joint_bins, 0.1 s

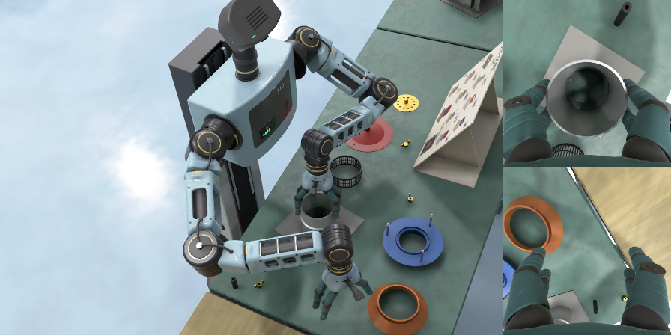R joints 64 58 -62 98 -107 96 -26, 501 -308 935, 6 -3 -100, -48 -88 0, 112, tips 19 -66 132, 19 66 131, -19 66 131, -19 -66 131. L joints 55 17 -83 124 -130 91 -58, 285 -65 882, 11 -25 -96, -93 -37 -1, 95, tips 20 54 131, 19 -57 131, -19 -54 131, -19 54 131. Torso joints 698. Base. Camera 885 -961 2292, -45 49 -74, 82 56 -13

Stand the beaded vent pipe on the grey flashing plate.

130 112 124 112 122 125 128 255 128 128 128 128 128 128 128 128 128 128 128 128 130 126 131 129 131 131 129 255 128 129 128 128 127 128 128 128 128 128 128 128 128 128 128 128
